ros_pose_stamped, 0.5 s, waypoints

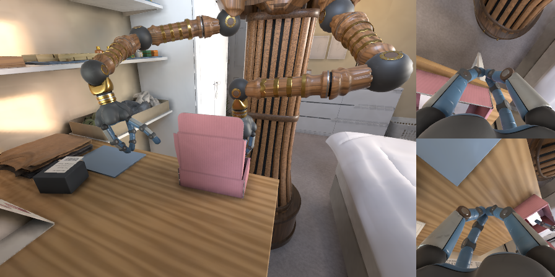R 707 -434 893, -3 25 -97, -7 96 25, 132, tips 0 -13 180, 12 0 180, 1 139 161, -7 2 178. L 453 -56 819, -14 4 -99, -95 29 14, 134, tips 0 10 179, 13 -1 181, 0 -143 159, -13 0 181. Base. Camera 1193 98 1235, -84 -35 -42, -38 92 -1
right_pose: {position: {x: 0.7075, y: -0.4341, z: 0.8931}, orientation: {x: 0.038, y: -0.991, z: -0.128, w: 0.008}}
right_gripper: {position: 0.1322}
right_thumb: {thumb_x: 0.0000, thumb_y: -0.0131, thumb_z: 0.1802}
right_index: {index_x: 0.0117, index_y: 0.0003, index_z: 0.1796}
right_middle: {middle_x: 0.0007, middle_y: 0.1387, middle_z: 0.1612}
right_ring: {ring_x: -0.0074, ring_y: 0.0016, ring_z: 0.1778}
left_pose: {position: {x: 0.4527, y: -0.0565, z: 0.8185}, orientation: {x: 0.594, y: -0.801, z: -0.058, w: 0.042}}
left_gripper: {position: 0.1336}
left_thumb: {thumb_x: 0.0000, thumb_y: 0.0102, thumb_z: 0.1786}
left_index: {index_x: 0.0129, index_y: -0.0005, index_z: 0.1807}
left_middle: {middle_x: 0.0001, middle_y: -0.1430, middle_z: 0.1585}
left_ring: {ring_x: -0.0129, ring_y: -0.0003, ring_z: 0.1806}
base: {forward: 0.0000, left: 0.0000, turn_left: 0.000}

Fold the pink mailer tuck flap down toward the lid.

right_pose: {position: {x: 0.7369, y: -0.4004, z: 0.9931}, orientation: {x: 0.038, y: -0.995, z: -0.094, w: 0.004}}
right_gripper: {position: 0.1304}
right_thumb: {thumb_x: 0.0000, thumb_y: -0.0098, thumb_z: 0.1786}
right_index: {index_x: 0.0102, index_y: 0.0001, index_z: 0.1791}
right_middle: {middle_x: -0.0004, middle_y: 0.1404, middle_z: 0.1605}
right_ring: {ring_x: -0.0095, ring_y: -0.0005, ring_z: 0.1790}
left_pose: {position: {x: 0.4490, y: -0.0580, z: 0.8025}, orientation: {x: 0.604, y: -0.793, z: -0.058, w: 0.043}}
left_gripper: {position: 0.1167}
left_thumb: {thumb_x: 0.0000, thumb_y: 0.0097, thumb_z: 0.1785}
left_index: {index_x: 0.0096, index_y: -0.0003, index_z: 0.1794}
left_middle: {middle_x: -0.0001, middle_y: -0.1352, middle_z: 0.1637}
left_ring: {ring_x: -0.0102, ring_y: 0.0001, ring_z: 0.1786}
base: {forward: 0.0000, left: 0.0000, turn_left: 0.001}
